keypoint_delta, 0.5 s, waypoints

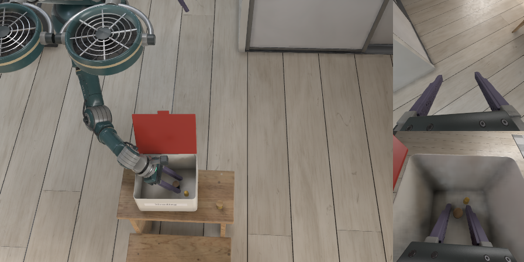R -118 1372 563, 61 79 -8, -13 0 -99, 36. L -79 1424 1470, 44 84 -31, -50 -5 -87, 80. Camera 1906, -3 87 49, 100 4 0

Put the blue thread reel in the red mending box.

R496468500500501503498501494 L500500500
